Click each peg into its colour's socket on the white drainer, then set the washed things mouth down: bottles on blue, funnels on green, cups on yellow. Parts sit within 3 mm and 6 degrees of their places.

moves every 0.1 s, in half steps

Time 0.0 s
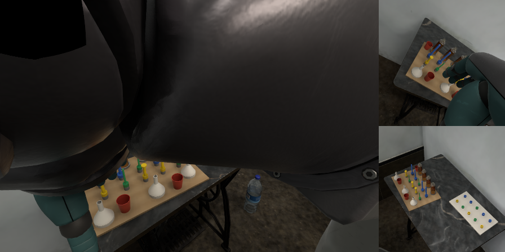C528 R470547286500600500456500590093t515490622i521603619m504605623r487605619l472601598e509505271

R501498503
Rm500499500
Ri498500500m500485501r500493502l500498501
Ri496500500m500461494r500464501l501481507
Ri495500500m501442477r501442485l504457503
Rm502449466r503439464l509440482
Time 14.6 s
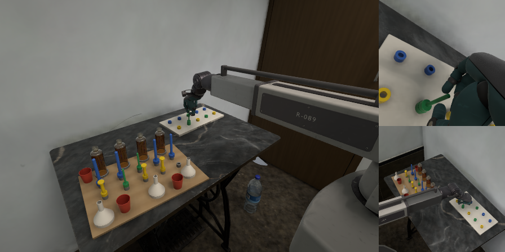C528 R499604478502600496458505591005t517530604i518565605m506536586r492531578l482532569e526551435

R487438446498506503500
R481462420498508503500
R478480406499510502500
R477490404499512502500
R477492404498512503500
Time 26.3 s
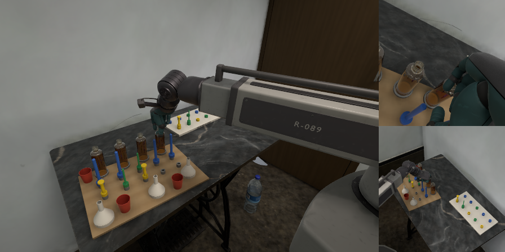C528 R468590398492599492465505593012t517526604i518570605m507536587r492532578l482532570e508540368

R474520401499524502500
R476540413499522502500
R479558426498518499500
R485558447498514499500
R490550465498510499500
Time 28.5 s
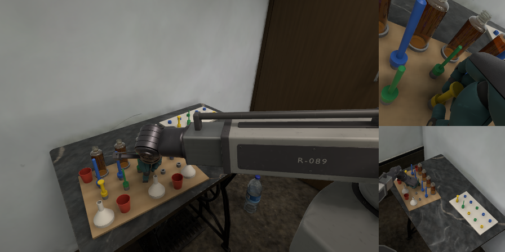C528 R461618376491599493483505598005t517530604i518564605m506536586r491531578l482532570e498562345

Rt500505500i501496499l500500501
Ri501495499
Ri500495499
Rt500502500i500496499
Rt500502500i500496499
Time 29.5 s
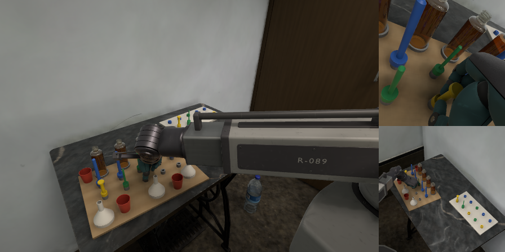C528 R461618376491599493483505598000t518536604i519557604m507534583r491530575l483531566e498562345

Ri501495497m500498496r500499496l502500496
Rm500499496r500499496l501499496
R502486501m500499496r500499496l501499496
R501464503m500499496r500499496l500499496
R504438508m500499496r500499496
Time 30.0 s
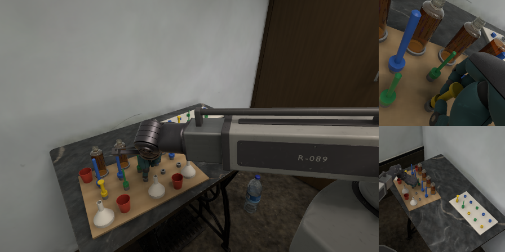C528 R461612376491599493483505598000t518537604i520557604m507532576r492528569l483530559e498559345

R508416517m500499496r500499496l500500498
R516410534500498500500
R524412554500496500500m500500497r500500497l501501499
R530416570500496500500
R533424577500496500500
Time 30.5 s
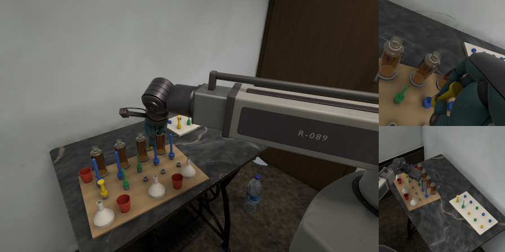C528 R466589388491599493480506598000t518537604i520557604m507532572r492528566l484531557e503541354

R538446585500494500500m500501498r500501497
R541478594500494500500
R544502601502494501500
R547514603502494501500
R547518603500494500500
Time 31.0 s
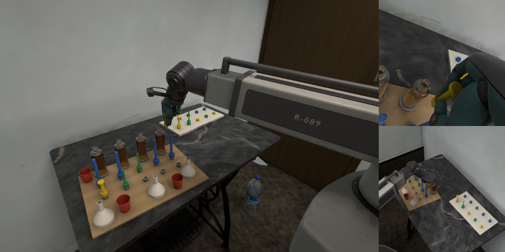C528 R478586414491599492474506596000t518537604i520557604m507532570r492529565l484531557e513536375

R546520602500494500500
R545522603503494499500
R546522602503492499500
R546520602500494500500
R547518603500494500500
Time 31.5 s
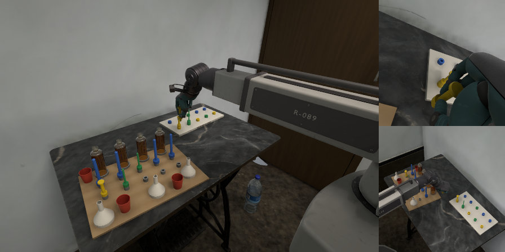C528 R490591441492599491468506595000t518537604i520557604m507532570r492529565l484531557e523541399

R546520602500494500500
R546520602502494501500
R546520602502494501500
R546520602501494498500
R544522601501494498500
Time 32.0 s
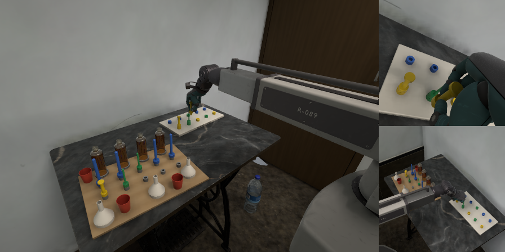C528 R502597469493599491462506592000t518537604i520557604m507532570r492529565l484531557e532545425

R545528599502494501500
R542536590502494501500
R534542575
R524546554500496500500
R513544528
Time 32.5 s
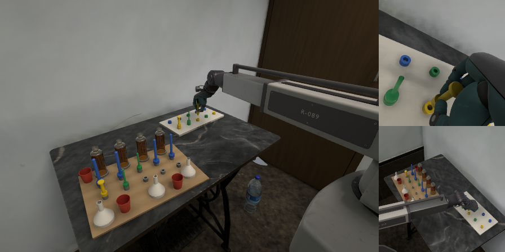C528 R511608488493599490457506590000t518537604i520557604m507532570r492529565l484531557e540554446

R505534511
R502516504
R502502501
hold
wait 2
R499502502498500503500
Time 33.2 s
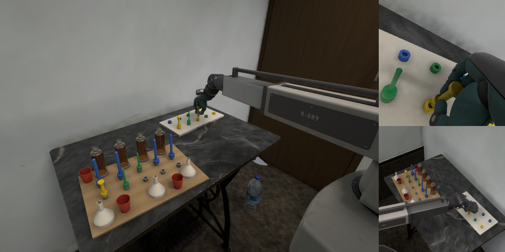C528 R512611489493599491458505590000t518537604i520557604m507532570r492529565l484531557e541557447

R499506502495500508500
R500508500
R500508500
R500508500
R500510500
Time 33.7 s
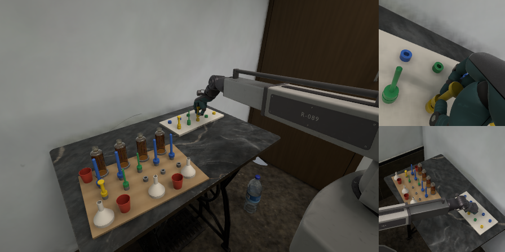C528 R511613489489599488457506590000t518537604i520557604m507532570r492529565l484531557e542559448

R502512501
R501512503
Rt501502499
hold
hold
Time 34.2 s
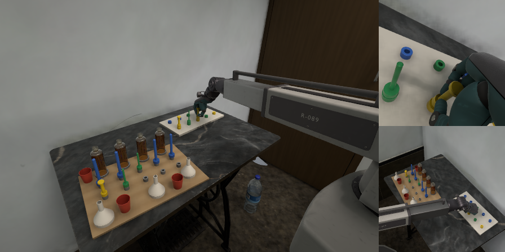C528 R512615489489599489457506590000t518537603i520557603m507532570r492529565l484531557e542561448

R500512500t501504498i501493496
R500520500
R500526500
R500528500
R500524500
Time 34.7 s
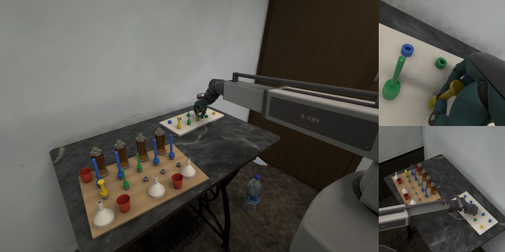C528 R512617489489599489458505590000t519537602i520557602m507532570r492529565l484531557e542563448

R499520502i500495498
R499512502t500501500i500498500r500500499l500500501
R500504500t500499500i500500501r500500501l500500501
R500498500t500499500r499500500l501500500
R500494500t500498500i500501500r500500499l501500500
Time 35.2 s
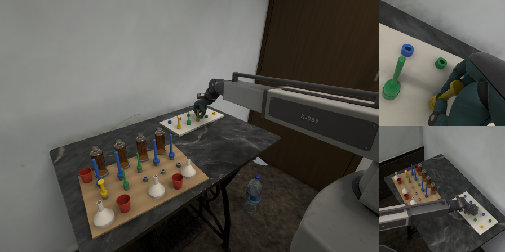C528 R512617489489599489457506590000t519537602i520558603m507532570r492529566l483531557e542563448

R500494500i500501500r500500499
R502494501t500496501i500503500
Rt500493501i499507501m500501505r500500503l500499503
Rt499491502i498510502m500502507r499501506l499500508
Ri498507502m500502512l499500507
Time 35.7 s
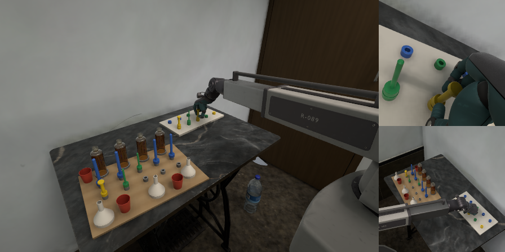C528 R512616489489599488457506590006t518529604i519566604m507533574r492529569l483530559e542562448

Rt499497500m500502511l499502510
R502498501m500501507r500501503
R507488504m500501503r500501503
R510472507t500502500i500498500m499501503r500501505l500501504
R506444502t500504500r500501503
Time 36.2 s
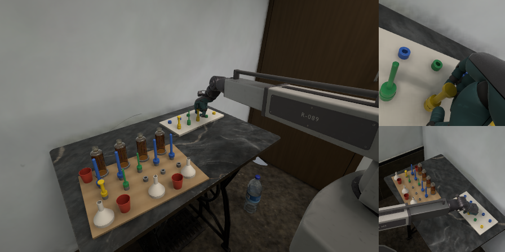C528 R513612489489599489457506590011t517526604i517569605m507535585r492531576l482532569e543559449

R498422492t500503499i500497499m500501501r500500501l501500501
R481428464500504500500t500500501i500499500m500501501r500501500l501500501
R465450434501506498500t500502501i500497500
R455472415502506497500t500501500i500498499m500500499r500500499
R451484408501508496500t500500499i500499500m500501500r499500500
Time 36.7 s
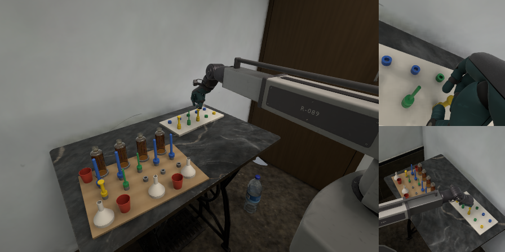C528 R506597477490599490461505592006t517530604i518565605m506536587r492532578l482532570e537546435

R451488408499508497500i500499500m500500501
R451488408499506497500t500502499i500497499m500500499r500499499l500500499
R451490408499506497500t500501501i500499500m500500501r500500499l500501500
R451490408499508497500t500501500i500499499m499500500
R451490408499508497500t500500501i500501501m500500501
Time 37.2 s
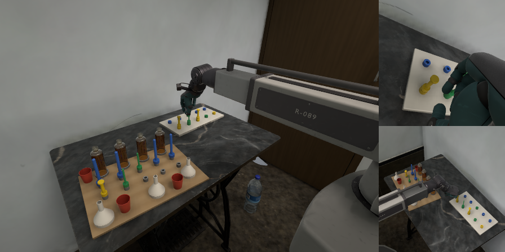C528 R493594451492599491468506595005t517531604i518564604m506536587r491532578l481532570e525543411

R451488408499506497500i500501500
R451488410499506497500
R452490409499508497500
R451490408499508497500
R451490408499506497500
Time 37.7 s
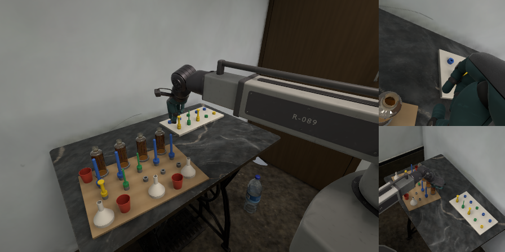C528 R479591426494600493475506597005t517531604i518565605m506536587r491532578l481532570e512540388

R451492410499506497500
R451494410499508497500
R451498408499508497500
R451504408499506497500
R451510410499506497500
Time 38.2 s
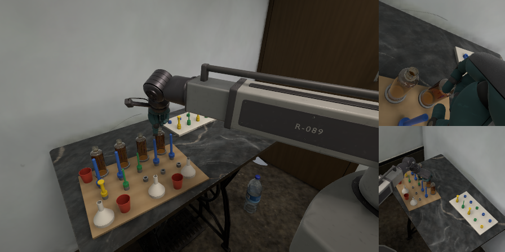C528 R465590400497600494482505598005t517531604i518565605m506536587r491532578l481532570e498539365

R451512410499508497500
R451514410499508497500
R451516410499506497500
R452518413499506497500
R458520422499506497500
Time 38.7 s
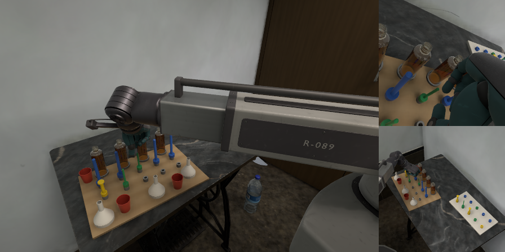C528 R452594375499600495489505599005t517531604i518565605m506536587r491532578l481532570e484543344

R470530444499504497500
R481536466498502499500
R493526486
hold
hold
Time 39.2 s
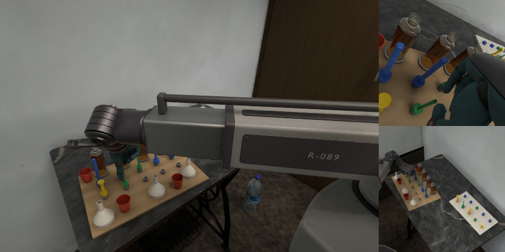C528 R447601366500600495491505599005t517531604i518565605m506536587r491532578l481532570e478548337

hold
hold
R499530502
R500560500
R500566500
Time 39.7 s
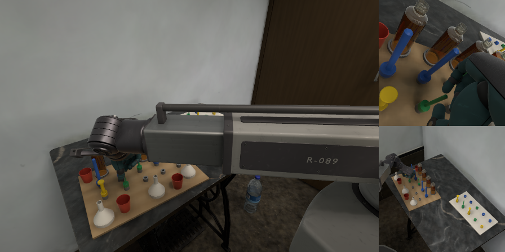C528 R447609366501600495491505599005t517531604i518565605m506536587r491532578l481532570e478553337

R501554503
R499540502
R499530502
R499516502
hold
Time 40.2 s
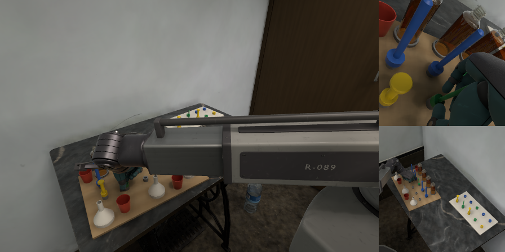C528 R447617366500600495491505599005t517531604i518565605m506536587r491532578l481532570e477562337

hold
Rt500504500i500497500
Rt500505500i500496500
Ri500496500
Ri501495499
Rt500502500i501495499
Ri501495499
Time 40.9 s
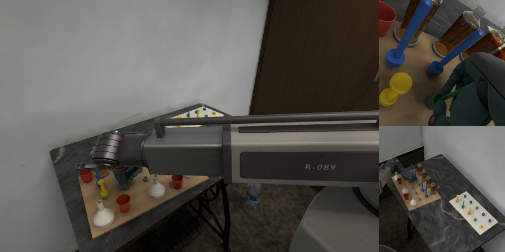C528 R447617366500600495491505599000t517536604i519558604m506536587r491532578l481532570e477562337

Rt500502500i500495499
Rt500503500i500496499
Rt500500499i500499499
Rt501502497i501497497m500499497r500499497l501499498
Rt501503497m500498496r500499496l502499496
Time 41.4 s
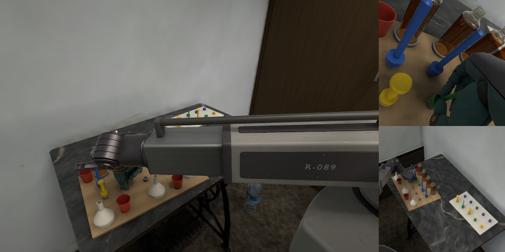C528 R447617366500600495491505599000t517537604i519555603m506536586r491532577l481532570e477562337

Rt501504498i501496498m500498496r500499496
Rm500498496r500499496l502500496
Rm500498496r500499496l502500496
Rt500503498m500499496r500499496l501500496
R501488503m500499496r500499496l501499496
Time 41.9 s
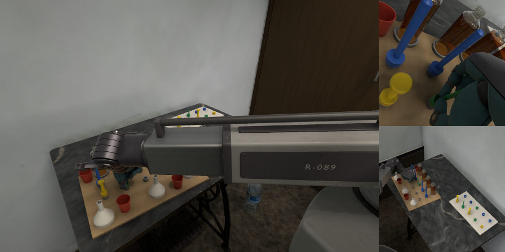C528 R447617366500600495491505599000t518538604i520554603m507533580r491530572l483531563e477562337

R501466503m500499496r500499496
R501438503m500499496r500499496l501500498
R502414504
R510410521m500500497r500500497
R521424552500498500500
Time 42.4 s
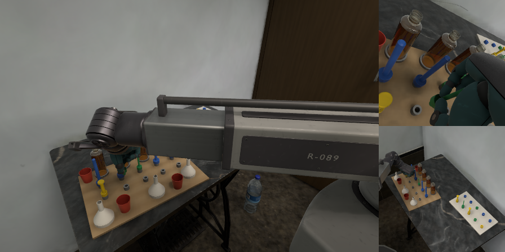C528 R447600368500600495491505599000t518538604i520554603m507532575r492529568l483531559e479547338

R529442579500496500500
R534460594500494500500
R537468603500494500500
R539474605500496500500
R540474603500496500500
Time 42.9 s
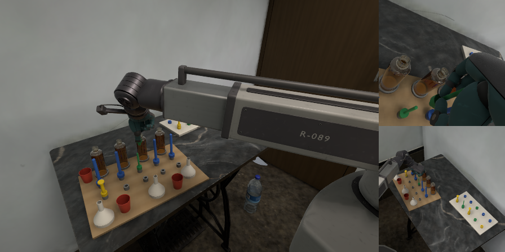C528 R456589392500600494487506599000t518538604i520554603m507532573r492529567l483531559e487538359

R538472602503494499500
R538474602503494499500
R539478605502494501500
R539488605500494500500
R537502603
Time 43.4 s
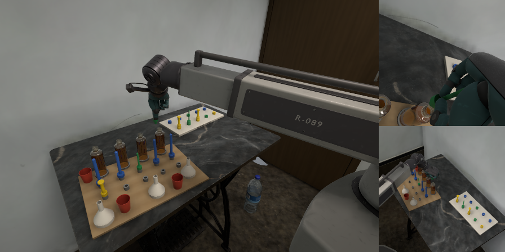C528 R467583420501600494481506598000t518538604i520554603m507532573r492529567l483531559e497533382

R537514603502496501500
R540520603502494501500
R540522603500494500500
R539520605500494500500
R539520605502494501500
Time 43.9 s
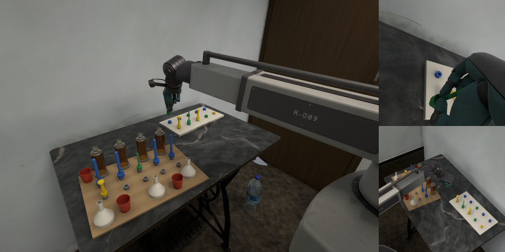C528 R477587448501600494476506597000t518538604i520554603m507532573r492529567l483531559e505537407

R540522603503496499500
R540524603503496499500
R537524603502494501500
R538528602500494500500
R540532600500496500500
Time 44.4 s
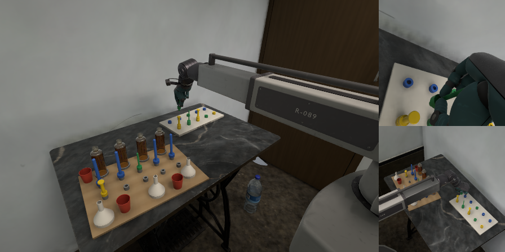C528 R488594475502600494471506595000t518538604i520554603m507532573r492529567l483531559e514543432

R538534599502496501500
R538536599502494501500
R535538592
R529540579502496501500
R521542555
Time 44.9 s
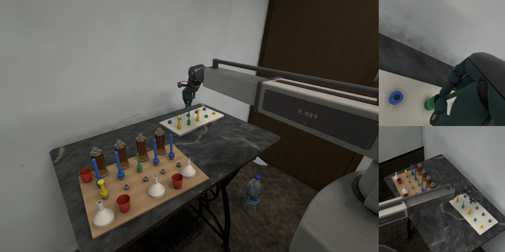C528 R497604500501600495467505594000t518538604i520554603m507532573r492529567l483531559e521551456

R512542529
R505532511
R502516504
R502502501
hold
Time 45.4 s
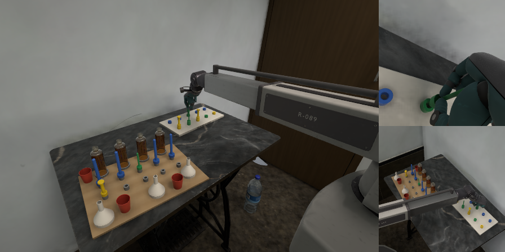C528 R499611504501600495466505594000t518538604i520554603m507532573r492529567l483531559e523557459

hold
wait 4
R500504500
R500508500499500497500
R500510500
R500510500
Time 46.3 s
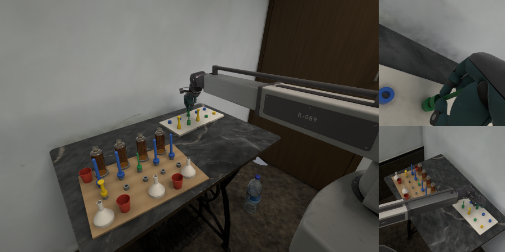C528 R498613504503600495466505594000t518538604i520554603m507532573r492529567l483531559e522558459

R500512500
R500512500
R502510501
hold
hold
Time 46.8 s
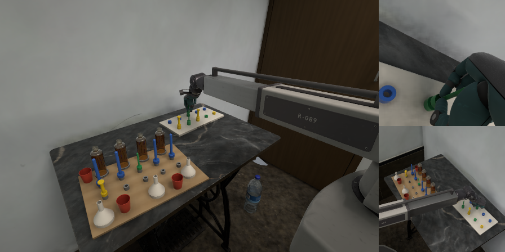C528 R498614504502600495466505594000t518539603i520554602m507532573r492529567l483531559e522560459

hold
R500514500t501504499i501494497m500500499r500500497
R500522500i501494496m500500498l500500499
R502526501m500500497r500500496
R502530501i500495497
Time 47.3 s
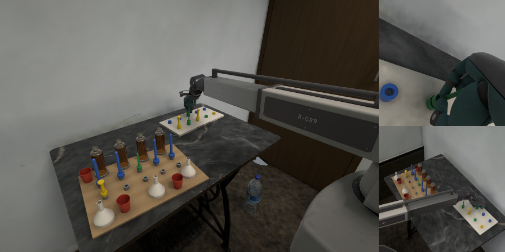C528 R498617504502600496466505594000t518539602i520554601m507532571r492529565l483531557e522562459

Ri500495498r500500497
Rt501503500i501496499r500500498
R502510501t501501500i501498500r500500499
R502502501t500499500i500500501m500500501r500500501
R500496500
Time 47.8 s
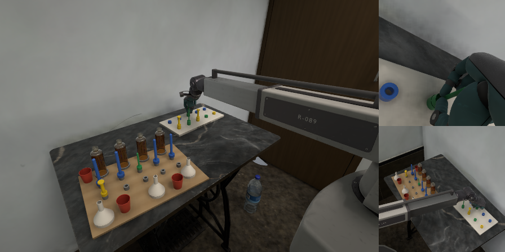C528 R498617504502600495466505594000t518538602i520555602m507532571r492529565l483531557e522562459

R500494500t500498500i500501500
R502494501
R503494502t500496500i500502500
Rt500493502i499508502m500501505r500500503l500500502
R502498501i498509502m500502509r500500505l499501505
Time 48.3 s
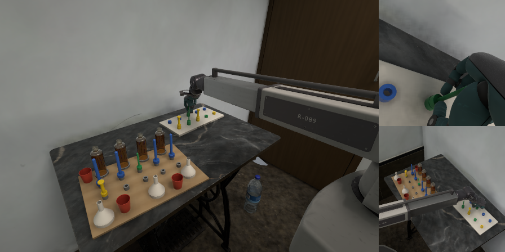C528 R499615504502600495466505594000t518532603i520561603m507533574r492529567l483531559e522561459

Rt500497501i498506502m500502511r499502509l500500505
Rm500503508r499502508l500501509
R500498500m500501503r499502506l500501508
R502488501m500501503r500501503
R504472501t500498500i500502500m500501503
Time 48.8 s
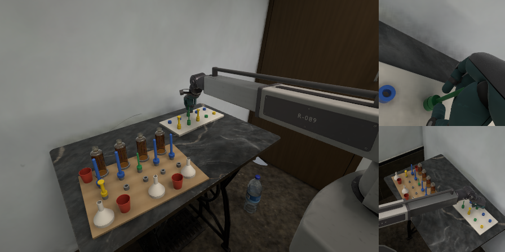C528 R499614504502600495466505594005t518530604i518565605m507535584r491531578l482532569e522560459

R503442499t499495500i499505500l500501502
R499418494m499501502
R486422470
R475438440499502502500l500500501
R466462418499504502500
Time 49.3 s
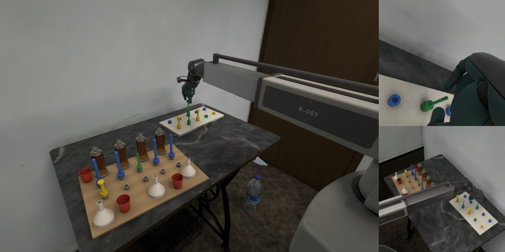C528 R495596495502600495467505594013t517526604i517570605m506536586r491531578l482532570e520545453

R461484407499506502500
R457494402499506502500
R458492403499504502500
R457492402498504503500
R458492403498506503500
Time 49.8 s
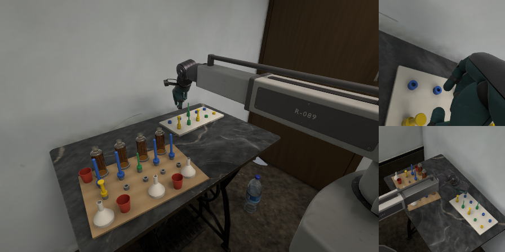C528 R483593469499600495472505596013t517526604i517570605m506536586r491531578l482532570e512542428

R458492403499506502500
R457492402499504502500
R458492403499504502500
R458492403498504503500
R458494403498504503500
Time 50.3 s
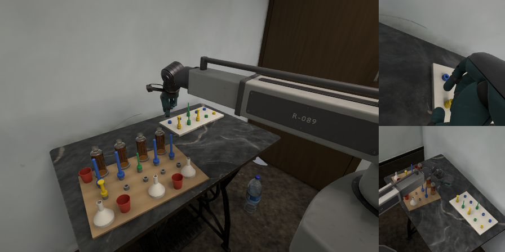C528 R471591442497600495476504597013t517526604i517570605m506536586r491531578l482532570e503541404

R458494403499506502500
R458494400499506502500
R459494402498504503500
R460494404498504503500
R457496405497506501500
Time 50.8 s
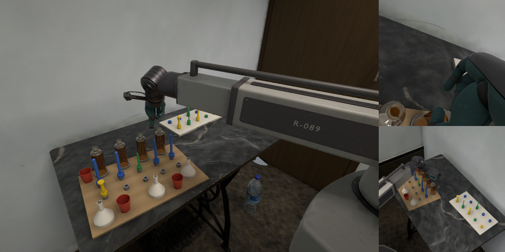C528 R459590414495600495481504598013t517526604i517570605m506536586r491531578l482532570e494539380

R457498405497506501500
R457498405498504503500
R458498403498504503500
R458500403499504502500
R458500403499504502500
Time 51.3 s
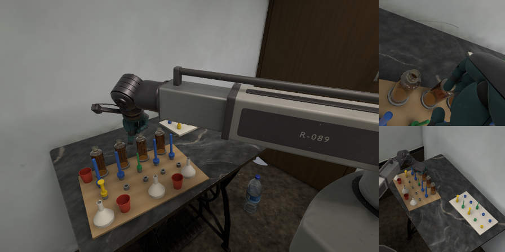C528 R448590388493600495486504599013t517526604i517570605m506536586r491531578l482532570e484539357

R458502403498504503500
R459508406498506503500
R459520409
R463540421497504501500
R471558435
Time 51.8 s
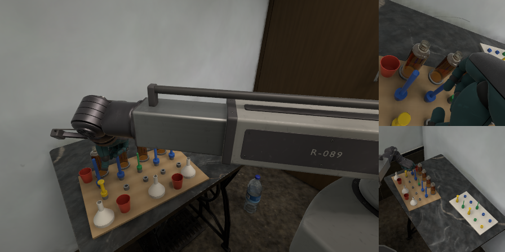C528 R437596363491599494491505599013t517526604i517570605m506536586r491531578l482532570e474543336

R479558452499502502500
R486548467
R494526484
R499508497
hold
hold
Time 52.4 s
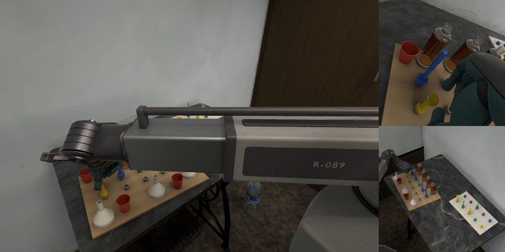C528 R434605357490599494491505599013t517526604i517570605m506536586r491531578l482532570e470552329

hold
hold
hold
R499500504
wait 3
R500522500
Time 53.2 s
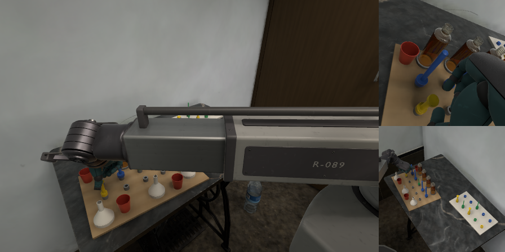C528 R434605357490599494491505599013t517526604i517570605m506536586r491531578l482532570e470552330

R500546500t501502500i500499500
R500552500t501505500i501496500
R499540502
R494530501t500501500i500500501
R492522502t500501499i500498499m500499499r500500498l501500500
